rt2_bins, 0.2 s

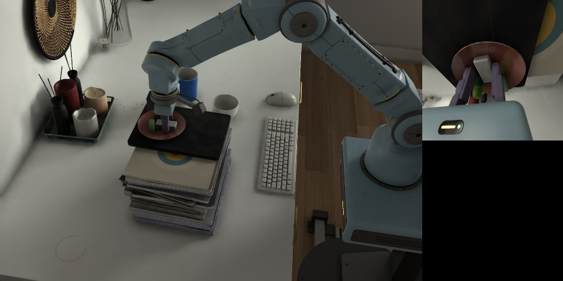R 661 66 951, 0 0 -100, -1 100 0, 33. Base. Camera 426 976 1773, 9 -73 -68, -99 -16 3

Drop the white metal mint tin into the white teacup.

0 128 128 128 128 128 128 250 128 128 128
